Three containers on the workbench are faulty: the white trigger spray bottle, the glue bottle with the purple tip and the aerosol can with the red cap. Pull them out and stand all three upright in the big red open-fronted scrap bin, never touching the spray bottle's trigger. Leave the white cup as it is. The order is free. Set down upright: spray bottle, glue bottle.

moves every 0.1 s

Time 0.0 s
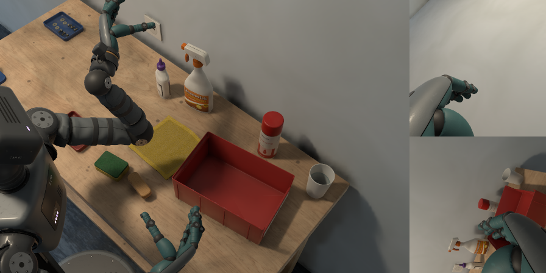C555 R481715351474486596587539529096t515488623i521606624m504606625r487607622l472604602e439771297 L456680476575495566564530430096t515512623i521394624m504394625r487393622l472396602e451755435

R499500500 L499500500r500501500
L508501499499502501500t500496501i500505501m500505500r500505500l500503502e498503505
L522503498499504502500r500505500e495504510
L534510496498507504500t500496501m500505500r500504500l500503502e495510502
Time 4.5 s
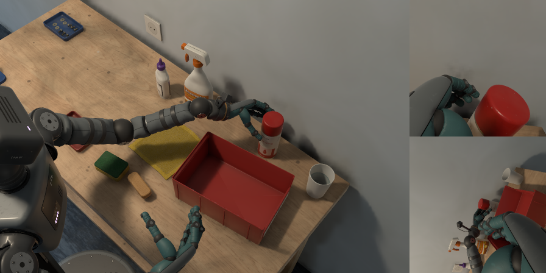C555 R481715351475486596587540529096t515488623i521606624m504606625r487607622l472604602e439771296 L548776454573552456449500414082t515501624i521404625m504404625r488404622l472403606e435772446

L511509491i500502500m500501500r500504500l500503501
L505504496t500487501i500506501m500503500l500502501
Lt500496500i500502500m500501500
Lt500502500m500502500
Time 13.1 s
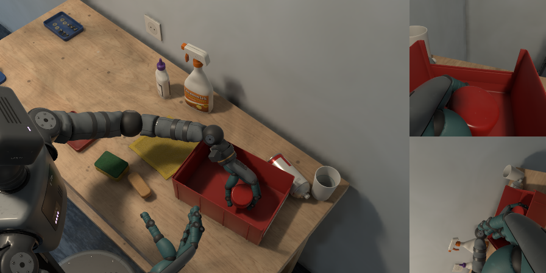C555 R481715351475486596587540529096t515488623i521606624m504606625r487607622l472604602e439771296 L525794396490579439401501517039t514484624i521428624m504432624r488431621l473429609e442763448

L498513500
L498509500t503482497i499508499r500501500l500501500
L499504500t501494500i500503500
Lt500501500i500499500m500499500r500499500l500499500
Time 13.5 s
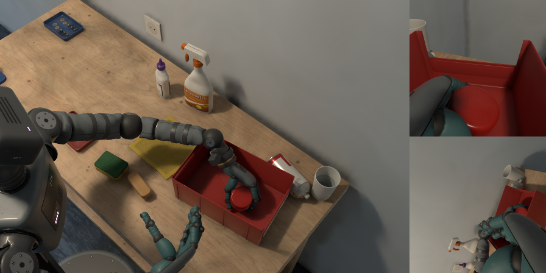C555 R481715351475486596587539529096t515488623i521606624m504606625r487607622l472604602e439771296 L526798396491579439401501516041t514486624i521427625m504432624r488432620l473430609e441764447

Lt500501500i500499500m500498500r500498500l500498500
Lt501500500i500499500m500497500r500496500l500497500
Lt501500500i500498500m500497500r500496500l500496500
Lt501504500i500494500m500492500r500491501l500492500
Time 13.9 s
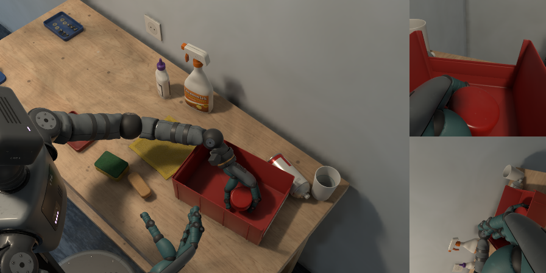C555 R481715351475486596587540529096t515488623i521606624m504606625r487607622l472604602e439771296 L525798396491579439401501516047t514488624i521424625m504428624r488429620l473425609e441764447

Lt501510500i500486500m500485501r500482501l500483500
Lt500515500i500481500m500481501r500478501l500483498
Lt500511500i500487500m500485501r499476499
Lt500504500i500495500r499480498l500495498
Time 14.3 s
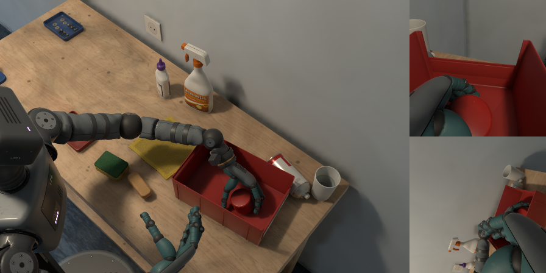C555 R481715351475486596587540529096t515488623i521606624m504606625r487607622l472604602e439771296 L525798396491579439401501516081t515503624i521406625m504408625r488402621l473410609e441764447

Lt500499500r499487498
L498499500m500499500r500501500l499495498
Lr500509502
Lr500510502
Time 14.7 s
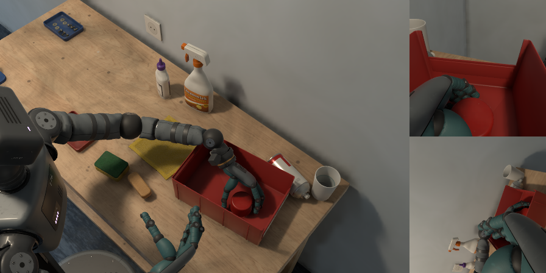C555 R481715351474486596587539529096t515488623i521606624m504606625r487607622l472604602e439771296 L525798396490579439401501516080t515501624i521406625m504406625r488401621l473406608e441764447

Lr500506501
Lr500504500
Lr500503500
hold
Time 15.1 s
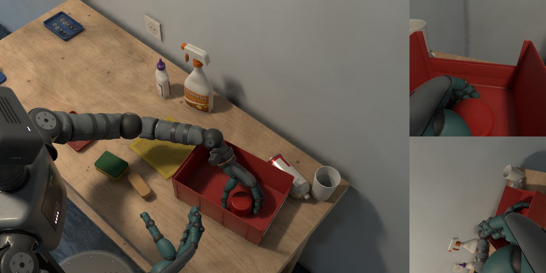C555 R481715351475486596587539529096t515488623i521606624m504606625r487607622l472604602e439771296 L525798396491579439401501516080t515501624i521406625m504406625r488405621l473406608e441764447

L498492500
L498482500
L499470500500499500500
L499460500r500499500
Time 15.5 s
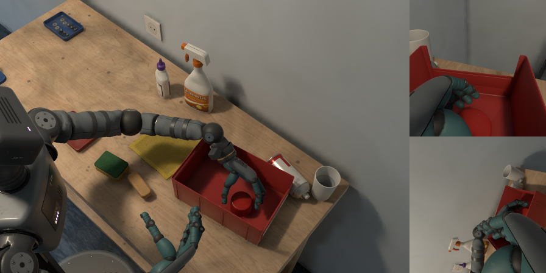C555 R481715351474486596587540529096t515488623i521606624m504606625r487607622l472604602e439771296 L525788396491579439401501516080t515501624i521406625m504406625r488406622l473406608e442762448

L497454502500496500500
L496452506500492500500
L501456516501490500500
L508463528501489500500
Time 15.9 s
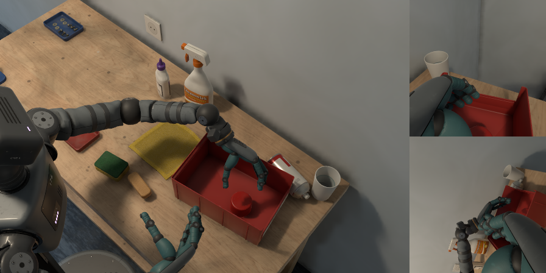C555 R481715351474486596587539529096t515488623i521606624m504606625r487607622l472604602e439771296 L526769401499579439400501503080t515501624i521406625m504406625r488405622l473406608e443755453

L513473536501487500500
L516481540502486499500
L516491537502485499500e499488506
L514501532502484499500
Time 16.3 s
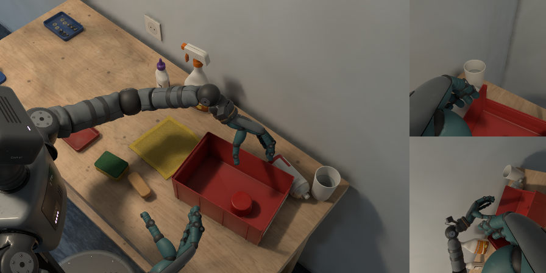C555 R481715351475486596587540529096t515488623i521606624m504606625r487607622l472604602e439771296 L534762418513581443402502481080t515501624i521406625m504406625r488405622l473406608e443748457

L512506526502483499500
L511507522502483499500
L516505525502484499500
L522502532502484499500
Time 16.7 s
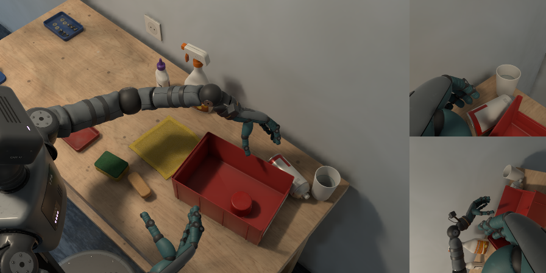C555 R481715351475486596587539529096t515488623i521606624m504606625r487607622l472604602e439771296 L542765430527582450410504457080t515501624i521406625m504406625r488405622l473406608e443748457

L523501532502487500500
L520504528502490500500
L512504518501494499500
L504501507
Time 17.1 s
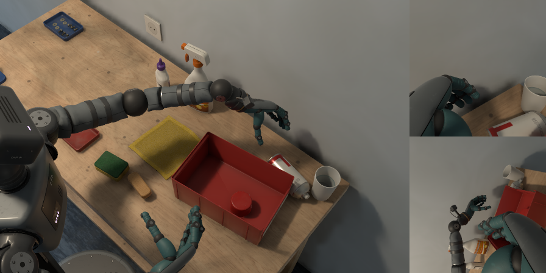C555 R481715351475486596587540529096t515488623i521606624m504606625r487607622l472604602e439771296 L550766441534583455416505445080t515501624i521406625m504406625r488405622l473406608e447744453

hold
hold
hold
hold
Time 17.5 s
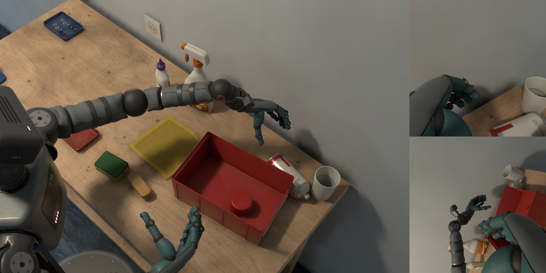C555 R481715351475486596587539529096t515488623i521606624m504606625r487607622l472604602e439771296 L551766441534583455416505446080t515501624i521406625m504406625r488405622l473406608e447744452

hold
L498500498
hold
hold
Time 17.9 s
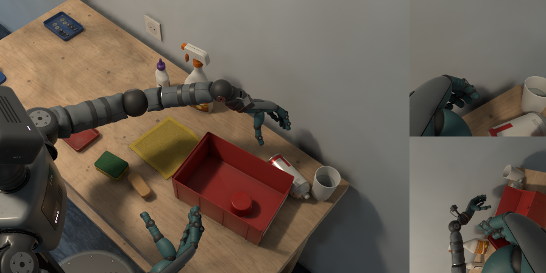C555 R481715351475486596587540529096t515488623i521606624m504606625r487607622l472604602e439771296 L551766441534583455416505446080t515501624i521406625m504406625r488405622l473406608e447744452

L498499499500499500500
R499503500e501503501 L498502499e502501498
R499510500e501510501 L498510500e502508498
R499518500e500518501 L498517500e502516497
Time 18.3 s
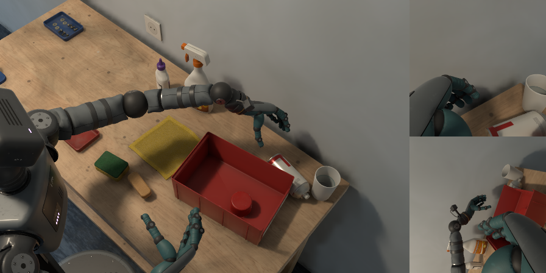C555 R481718351475486596587540529096t515488623i521606624m504606625r487607622l472604602e439774297 L550770441534583456417505445080t515501624i521406625m504406625r488405622l473406608e447746453

R499523500e499522501 L498523500e502521497
R499524499e498523501 L498524499e502522497
R498521499e500521501 L498521499e502520497
R498516500e503518501 L498515499e503517497
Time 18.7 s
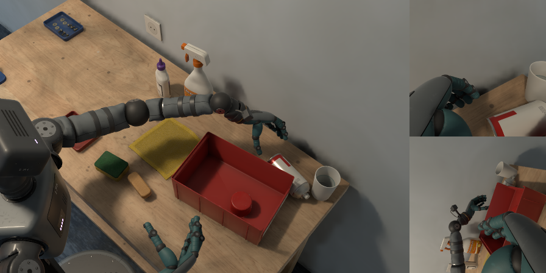C555 R481728351475486596587539529096t515488623i521606624m504606625r487607622l472604602e438784297 L550780440534583456417505445080t515501624i521406625m504406625r488405622l473406608e447756453

R498509500e505511500 L498507500e503511497
hold
hold
hold
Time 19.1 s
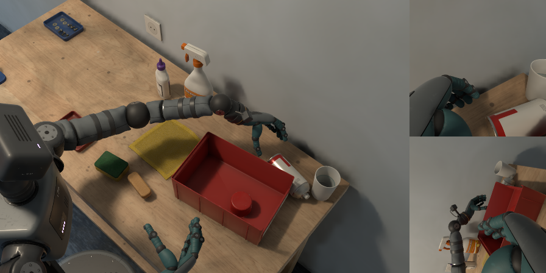C555 R481730351474486596587539529096t515488623i521606624m504606625r487607622l472604602e439786296 L550781441534583456417505445080t515501624i521406625m504406625r488405622l473406608e447759453

R499500500
hold
L501506496500500501500
L506514491501500502500
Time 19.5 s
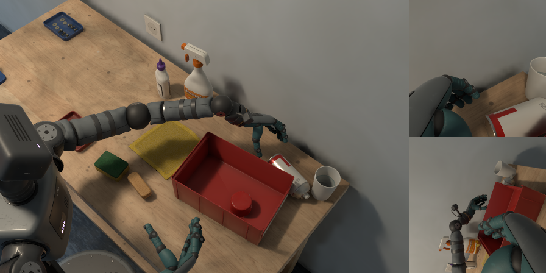C555 R481730351475486596587540529096t515488623i521606624m504606625r487607622l472604602e439786297 L551783440533583456417504445080t515501624i521406625m504406625r488405622l473406608e448759452

L509519488
L509521487501499500500
L507521488
L505518490
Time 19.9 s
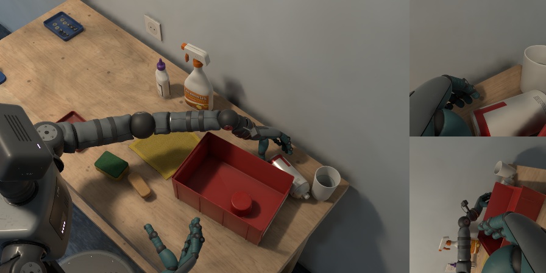C555 R481730351475486596587540529096t515488623i521606624m504606625r487607622l472604602e439786297 L556793434533584457417504444080t515501624i521406625m504406625r488405622l473406608e451760444

L503514492500500500500
L501510494
L499505496
L498501499
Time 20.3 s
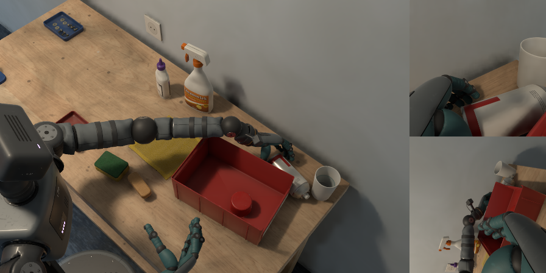C555 R481730351475486596587539529096t515488623i521606624m504606625r487607622l472604602e439786297 L558797432533584457417504444080t515501624i521406625m504406625r488405622l473406608e453760439

hold
Lt500498500i500503500m500501500r500501500l500501500
Lt500493500i500507500m500505500r500505500l500506502
Li500507500l500506501
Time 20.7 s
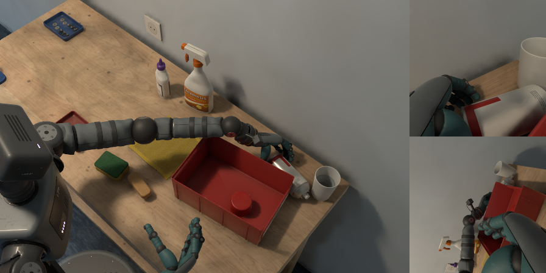C555 R481730351475486596587539529096t515488623i521606624m504606625r487607622l472604602e439786297 L558797432533584457417504444072t515497624i521411625m504409625r488408621l473413610e453759439

Lt500493500i500507500m500505500r500505500l499503500
Lt500500501i500507500m500505500r500505500l499500499
Lt500501500i500506500m500505500r500505500l499498499
Li500500501m500505500r500505500l499497498
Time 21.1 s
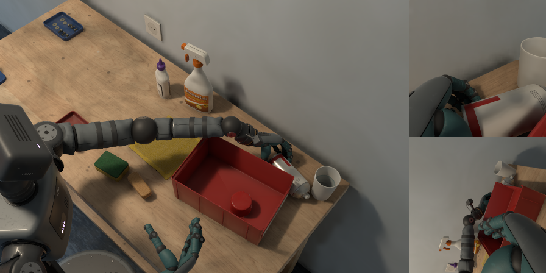C555 R481730351475486596587540529096t515488623i521606624m504606625r487607622l472604602e439786297 L558797432533584457417504444065t515496624i521417625m504415625r488415621l473418611e453759439

Lm500505500r500505500l499497498
Li500499500m500505500r500505500l499494498
Li500499499m500505500r500505500l499492498
Lt501489501i500503500m500501500
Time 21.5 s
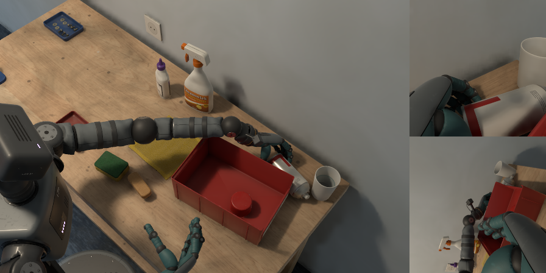C555 R481730351475486596587540529096t515488623i521606624m504606625r487607622l472604602e439786297 L558797432533584457417504444064t515497624i521416625m504420625r488421622l473413610e453759439

Lt501473498i500511499m500504499l499496499
Lt502461494i500518498m500508498
Lt502462493i499518498m500511498r500506499l500501500
Lt503461492i499521497m501514497
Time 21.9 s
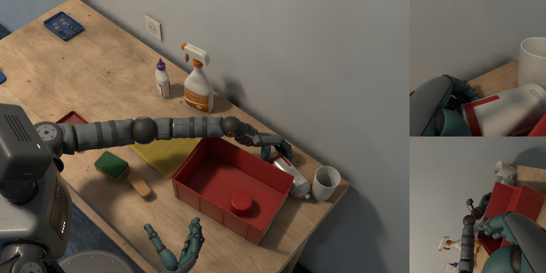C555 R481730351475486596587539529096t515488623i521606624m504606625r487607622l472604602e439786297 L558797432533584457417504444059t515492624i521417625m504418625r488420622l472412609e453759439

Ll500501500
Lt502461492l500502500
hold
hold
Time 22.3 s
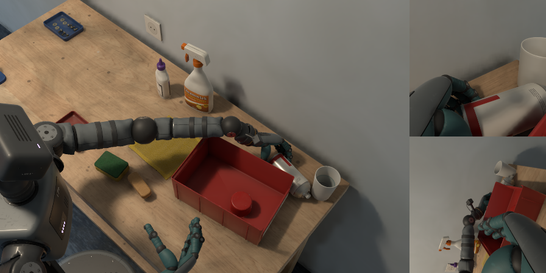C555 R481730351474486596587540529096t515488623i521606624m504606625r487607622l472604602e439786297 L558797432533584457417504444059t515492625i521418625m504419625r487421621l472414609e453759439

Ll500501500
L496498499
hold
Ll500501500
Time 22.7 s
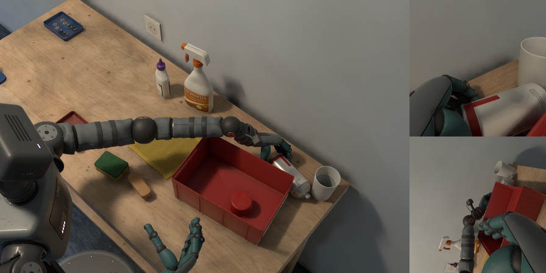C555 R481730351475486596587540529096t515488623i521606624m504606625r487607622l472604602e439786297 L557797432533584457417504444059t515492625i521418625m504419625r487421621l472415609e453760440

hold
hold
L494496505
L490495511499499500500
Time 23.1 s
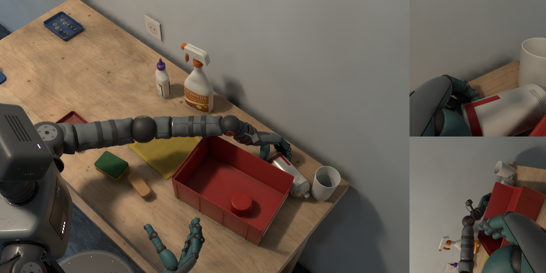C555 R481730351475486596587540529096t515488623i521606624m504606625r487607622l472604602e439786296 L556796434533584457417504444059t515492625i521418625m504419625r487421621l472416609e452760441

L485496518
L481497522500500500500t500461491m500513497l500501500
L476497528500501500500
L473498531
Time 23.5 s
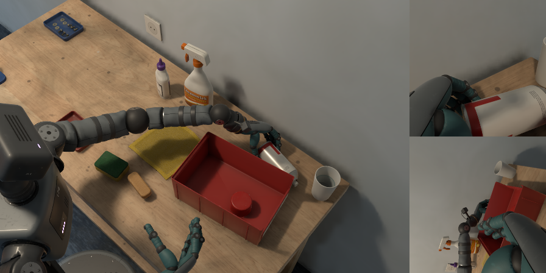C555 R481730351474486596587539529096t515488623i521606624m504606625r487607622l472604602e439786296 L548795445533584457417503444059t514492624i521418625m503419625r487421621l472417609e446765452

L471498531
L470498530500501500500
L469499528e474502526
L470499525500501500500e474499524
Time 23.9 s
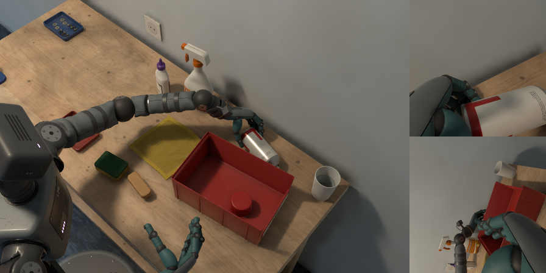C555 R481730351474486596587540529096t515488623i521606624m504606625r487607622l472604602e439786297 L535795458532584457417503445058t514492624i521418625m503419625r487421621l472417609e433767465

L473499520
L477499516499501500500
L482500511
L487501507
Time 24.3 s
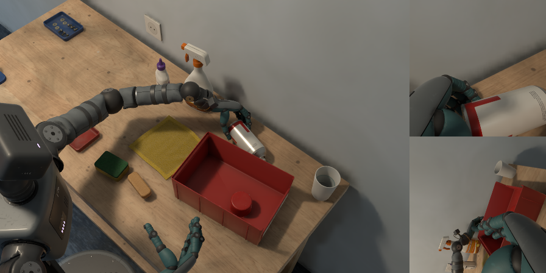C555 R481730351474486596587540529096t515488623i521606624m504606625r487607622l472604602e439786297 L526796465532584456416503446058t514492624i521418625m503419625r487421621l472417609e424767473

hold
hold
L499499499
hold
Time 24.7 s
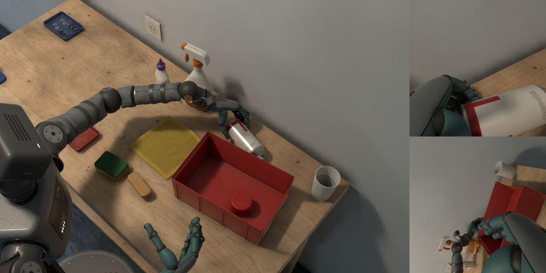C555 R481730351475486596587540529096t515488623i521606624m504606625r487607622l472604602e439786297 L526796465532584456416503446059t514492624i521418625m503419625r487421621l472417609e422767474

hold
hold
hold
L500500499
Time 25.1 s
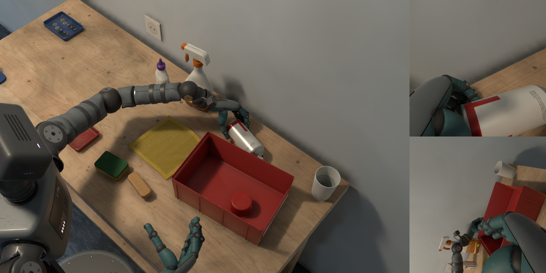C555 R481730351475486596587540529096t515488623i521606624m504606625r487607622l472604602e439786297 L526796465532584455416503446059t514492624i521418625m503419625r487421621l472417609e422767474

hold
hold
hold
Lt500480498i500510499m501507499r500503500
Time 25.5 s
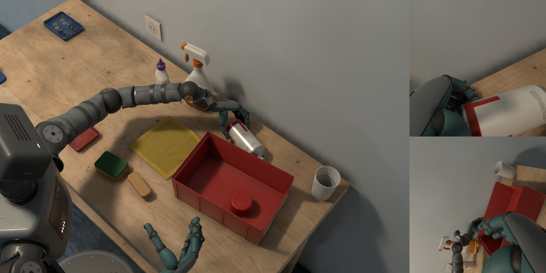C555 R481730351475486596587540529096t515488623i521606624m504606625r487607622l472604602e439786297 L526796465532584455416503446059t514492624i521418625m503419625r487421621l472417609e423767473

Lt500501500i500501500m500501500r500501500
Li500499500m500499500r500499500l500499500
Lt500501500i500498500m500498500r500498500l500498500
Li500497500m500497500r500497500l500498500
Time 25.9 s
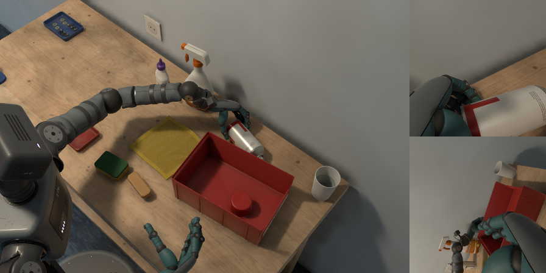C555 R481730351475486596587540529096t515488623i521606624m504606625r487607622l472604602e439786297 L526796465532584455416503446064t514496624i521416625m503417625r487419622l472415609e423767473

Lt500501500i500497500m500497500r500497500l500497500
L499499499t501506500i500492500m500492500r500490500l501496500
Lt501507500i500490500m500490500r500487500l500490497
Lt501505500i500494500
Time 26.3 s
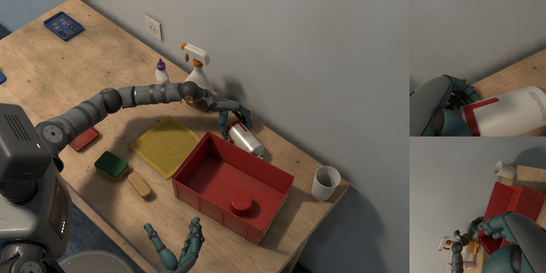C555 R481730351475486596587540529096t515488623i521606624m504606625r487607622l472604602e439786297 L526796465532584456416503446079t514501624i521406625m503407625r487407622l472407608e423767473

Lt501501500l500495498
L500499497502500501500t501500500i500499500m501498500l500498499
L502499494506500504500
L504499491510500507500
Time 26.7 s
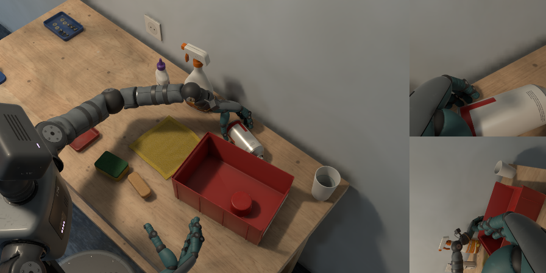C555 R481730351475486596587540529096t515488623i521606624m504606625r487607622l472604602e439786297 L527796464528588461416503446082t515502624i521405625m504405625r487405622l472404606e425767473

L506499489513500509500
L507499488514499510500
L507499487515499510500
L507499487515499510500
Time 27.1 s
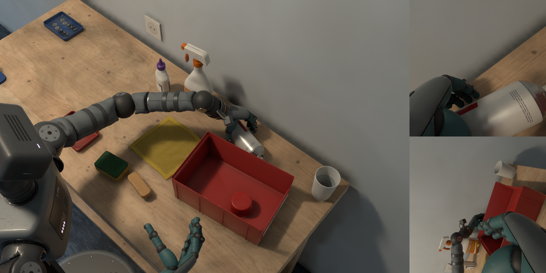C555 R481730351475486596587540529096t515488623i521606624m504606625r487607622l472604602e439786297 L530797460514597481416502446082t515502624i521405625m504405625r487405622l472403606e435764466

L507499487515499510500
L508500487515500510500
L508500488515500511500
L507500488515500510500
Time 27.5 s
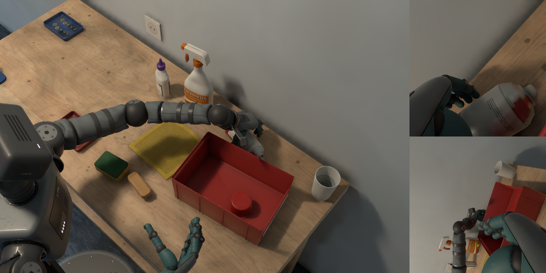C555 R481730351475486596587540529096t515488623i521606624m504606625r487607622l472604602e439786297 L533797455498600504416500445082t515502624i521405625m504405625r487405622l472403606e446759454

L505500489513500509500
L504500491511499507500
L503500493509499505500
L501500495505500503500
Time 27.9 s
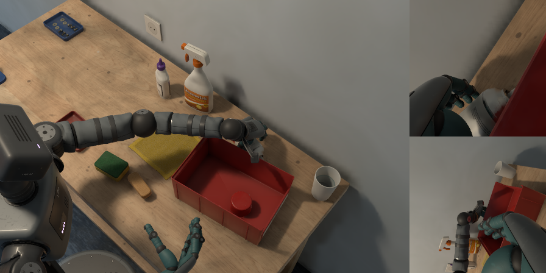C555 R481730351475486596587540529096t515488623i521606624m504606625r487607622l472604602e439786297 L535797452487597520417500444082t515502624i521405625m504405625r487405622l472403606e453755442

L499499498
L498499500501500500500
L498500500500500500500
L498500500t500494500i500505500m500505500r500505500l500513503
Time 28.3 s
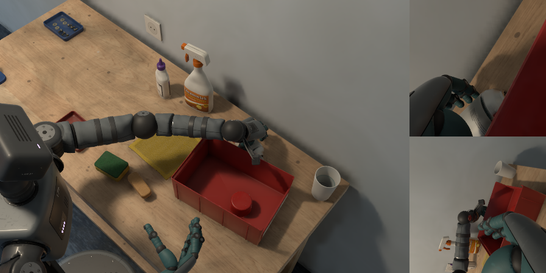C555 R481730351475486596587539529096t515488623i521606624m504606625r487607622l472604602e439786296 L536797452487597521417500445082t515502624i521405625m504405625r487405622l472404606e454754440

hold
Lt500494500i500504500m500505500r500505500l500510502
Lt500499500i500505500m500505500r500505500l500506500
Lm500505500r500505500l500505500
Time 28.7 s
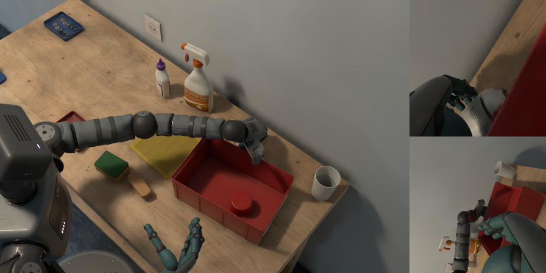C555 R481730351475486596587539529096t515488623i521606624m504606625r487607622l472604602e439786297 L536797452487597520417500445070t515497624i521412625m504412625r487412622l472419609e454754440

Li500505500m500505500r500505500l500505500
Li500505500m500505500r500505500l500505500
Li500505500m500505500r500505500l500505500
Li500505500m500505500r500505500l500505500
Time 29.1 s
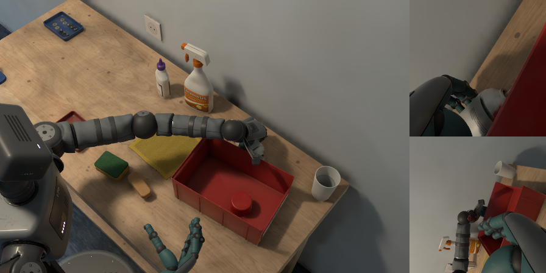C555 R481730351475486596587540529096t515488623i521606624m504606625r487607622l472604602e439786297 L536797452487597520417500445064t516497624i521418625m504418625r487419622l472425609e454754440

Li500505500m500505500r500505500l500505500
Li500505500m500505500r500505500l500505500
Lt499497500i501500500m499500500r501500500l501496500
Lt500481500i500506499m500502499r501501500
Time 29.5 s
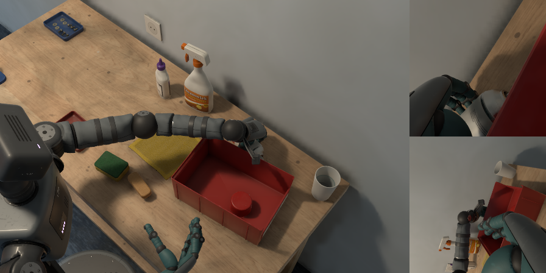C555 R481730351475486596587539529096t515488623i521606624m504606625r487607622l472604602e439786297 L536797452487597520417500445062t516499624i521421626m504421626r488421622l472426609e454754440

Lt501465497i500513498m500506498r500503499
Lt502456492i499521496m500512497r500506499l500501500
hold
Lt502457492i500523495m501514497
